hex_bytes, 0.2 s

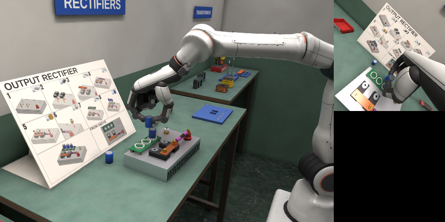R -36 354 811, 0 100 2, -96 0 28, 8, tips 25 45 154, 25 85 156, 9 64 89, -14 61 79, -31 59 72. Base. Camera 476, 2 36 93, 100 -6 0

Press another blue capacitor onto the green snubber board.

8878038B27FB7FA7B8FFF800800800800800800800800800800800800800800800800800800
